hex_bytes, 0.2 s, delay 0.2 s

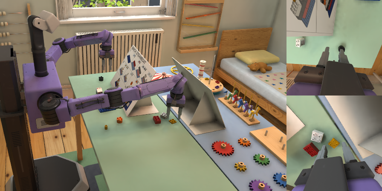R 220 850 1281, 0 100 0, 100 0 -6, 50. L -194 796 1740, 4 99 -16, -96 0 -28, 34. Base. Camera 889, 3 50 87, 100 -6 0

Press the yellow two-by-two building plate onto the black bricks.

7FC7FE7F97FF80063D77F8015D68157EA83284BA47800800800
